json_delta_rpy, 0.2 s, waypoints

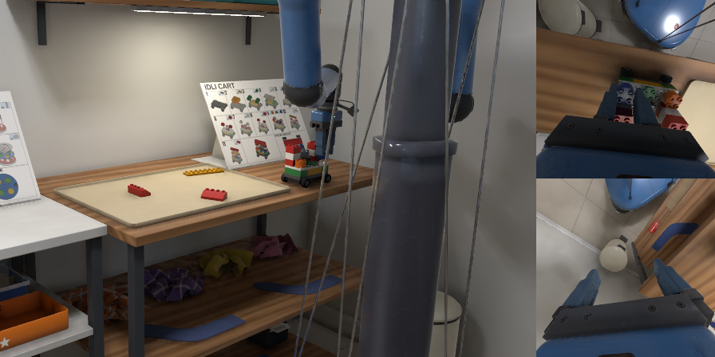R 326 -303 135, 0 0 -100, 34 94 0, 94. L 437 -57 97, 0 0 -100, -42 91 0, 30. Base. Camera -1282 786 487, 90 -35 -25, -35 -94 4

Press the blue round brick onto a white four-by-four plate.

{"right": {"position": {"x": 0.0, "y": 0.1, "z": 0.0}}, "left": {"position": {"x": 0.3, "y": -0.1, "z": -3.2}, "rotation": {"roll": 0.0, "pitch": 0.0, "yaw": -0.1}, "grip": 0.00}}
